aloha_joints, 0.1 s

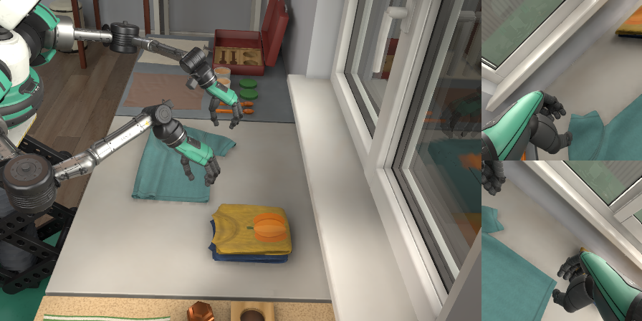R joints 81 49 -70 103 49 -74 53, 602 -170 76, -1 0 -100, 100 2 -1, 26, tips 15 28 123, 21 69 125, 4 71 125, -12 71 122, -28 73 109. L joints 87 32 -73 82 52 -68 42, 669 98 83, 0 0 -100, -99 15 0, 33, tips 15 -23 124, 21 -71 125, 4 -71 125, -13 -71 122, -28 -74 109. Torso joints 177. Base. Camera 649 -1189 870, 5 81 -58, 100 -2 6
[1.511, 0.554, -1.270, 1.434, 0.902, -1.189, 0.738, 0.35, 0.015, -0.023, 0.124, 0.021, -0.071, 0.125, 0.004, -0.071, 0.125, -0.013, -0.071, 0.122, -0.028, -0.074, 0.109, 1.414, 0.853, -1.224, 1.803, 0.848, -1.283, 0.924, 0.27, 0.015, 0.028, 0.123, 0.021, 0.069, 0.125, 0.004, 0.071, 0.125, -0.012, 0.071, 0.122, -0.028, 0.073, 0.109, 0.177, 0.000, 0.000, 0.000]

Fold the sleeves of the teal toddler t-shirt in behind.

[1.503, 0.510, -1.273, 1.346, 0.896, -1.140, 0.699, 0.35, 0.015, -0.022, 0.124, 0.021, -0.071, 0.125, 0.004, -0.072, 0.125, -0.013, -0.072, 0.122, -0.028, -0.073, 0.109, 1.401, 0.829, -1.231, 1.755, 0.831, -1.253, 0.912, 0.32, 0.015, 0.024, 0.124, 0.021, 0.069, 0.126, 0.004, 0.070, 0.125, -0.012, 0.070, 0.122, -0.028, 0.072, 0.109, 0.177, 0.000, 0.000, 0.000]
